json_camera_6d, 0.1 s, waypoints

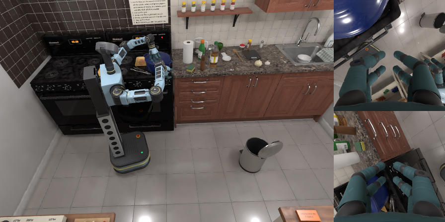R 24 -334 1716, 37 19 91, -40 92 -3, 16, tips 18 -16 131, 19 16 131, -19 16 131, -19 -16 131. L -101 -475 1794, 25 81 52, 82 11 -56, 16, tips 19 16 131, 19 -16 131, -19 -16 131, -19 16 131. Base. Camera 2035, -4 -71 -70
{"right": {"position": [0.024, -0.334, 1.716], "rotation": [0.838, 0.353, -0.416, -0.400, 0.916, -0.029], "gripper": 0.016, "thumb": [0.018, -0.016, 0.131], "index": [0.019, 0.016, 0.131], "middle": [-0.019, 0.016, 0.131], "ring": [-0.019, -0.016, 0.131]}, "left": {"position": [-0.101, -0.475, 1.794], "rotation": [0.513, -0.570, 0.642, 0.821, 0.110, -0.560], "gripper": 0.016, "thumb": [0.019, 0.016, 0.131], "index": [0.019, -0.016, 0.131], "middle": [-0.019, -0.016, 0.131], "ring": [-0.019, 0.016, 0.131]}, "base": [0.000, 0.000, 0.000]}

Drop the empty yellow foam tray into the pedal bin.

{"right": {"position": [0.024, -0.333, 1.717], "rotation": [0.838, 0.347, -0.422, -0.398, 0.917, -0.035], "gripper": 0.016, "thumb": [0.018, -0.016, 0.131], "index": [0.019, 0.016, 0.131], "middle": [-0.019, 0.016, 0.132], "ring": [-0.019, -0.016, 0.132]}, "left": {"position": [-0.100, -0.475, 1.794], "rotation": [0.513, -0.570, 0.642, 0.822, 0.110, -0.559], "gripper": 0.016, "thumb": [0.018, 0.016, 0.131], "index": [0.019, -0.016, 0.131], "middle": [-0.019, -0.016, 0.131], "ring": [-0.019, 0.015, 0.131]}, "base": [-0.040, 0.004, 0.024]}
